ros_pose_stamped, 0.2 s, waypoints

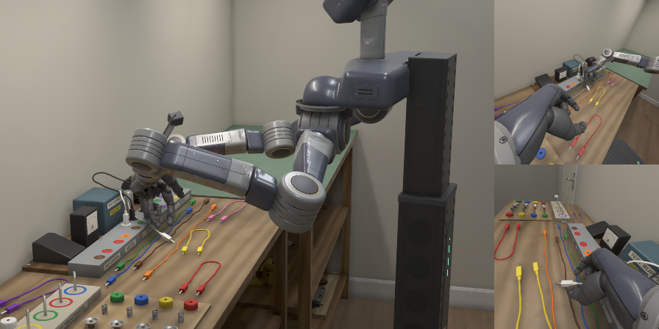R 565 112 49, -39 25 -88, 42 91 7, 14, tips 15 27 124, 15 67 125, 6 44 74, -10 41 66, -22 39 60. L 357 420 241, -24 -67 -70, -94 34 0, 13, tips 15 -27 125, 15 -67 125, 6 -43 74, -10 -40 66, -21 -39 59. Base. Camera -427 1780 681, 40 -89 -24, -91 -41 0
right_pose: {position: {x: 0.5652, y: 0.1124, z: 0.0494}, orientation: {x: -0.201, y: -0.950, z: -0.085, w: 0.225}}
right_gripper: {position: 0.0138}
right_thumb: {thumb_x: 0.0147, thumb_y: 0.0267, thumb_z: 0.1242}
right_index: {index_x: 0.0151, index_y: 0.0674, index_z: 0.1252}
right_middle: {middle_x: 0.0062, middle_y: 0.0436, middle_z: 0.0738}
right_ring: {ring_x: -0.0098, ring_y: 0.0406, ring_z: 0.0659}
right_little: {little_x: -0.0216, little_y: 0.0391, little_z: 0.0596}
left_pose: {position: {x: 0.3567, y: 0.4195, z: 0.2405}, orientation: {x: 0.530, y: -0.756, z: 0.222, w: 0.314}}
left_gripper: {position: 0.0135}
left_thumb: {thumb_x: 0.0152, thumb_y: -0.0267, thumb_z: 0.1247}
left_index: {index_x: 0.0154, index_y: -0.0670, index_z: 0.1250}
left_middle: {middle_x: 0.0062, middle_y: -0.0433, middle_z: 0.0744}
left_ring: {ring_x: -0.0097, ring_y: -0.0404, ring_z: 0.0659}
left_little: {little_x: -0.0214, little_y: -0.0390, little_z: 0.0594}
base: {forward: 0.0000, left: 0.0000, turn_left: 0.000}

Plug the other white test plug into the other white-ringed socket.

right_pose: {position: {x: 0.5641, y: 0.1140, z: 0.0474}, orientation: {x: -0.189, y: -0.954, z: -0.077, w: 0.218}}
right_gripper: {position: 0.0126}
right_thumb: {thumb_x: 0.0149, thumb_y: 0.0267, thumb_z: 0.1238}
right_index: {index_x: 0.0150, index_y: 0.0670, index_z: 0.1251}
right_middle: {middle_x: 0.0066, middle_y: 0.0435, middle_z: 0.0737}
right_ring: {ring_x: -0.0098, ring_y: 0.0406, ring_z: 0.0660}
right_little: {little_x: -0.0214, little_y: 0.0391, little_z: 0.0597}
left_pose: {position: {x: 0.3566, y: 0.4200, z: 0.2404}, orientation: {x: 0.530, y: -0.757, z: 0.221, w: 0.311}}
left_gripper: {position: 0.0132}
left_thumb: {thumb_x: 0.0158, thumb_y: -0.0268, thumb_z: 0.1243}
left_index: {index_x: 0.0153, index_y: -0.0670, index_z: 0.1250}
left_middle: {middle_x: 0.0057, middle_y: -0.0429, middle_z: 0.0739}
left_ring: {ring_x: -0.0098, ring_y: -0.0406, ring_z: 0.0651}
left_little: {little_x: -0.0216, little_y: -0.0391, little_z: 0.0595}
base: {forward: 0.0002, left: -0.0001, turn_left: 0.000}
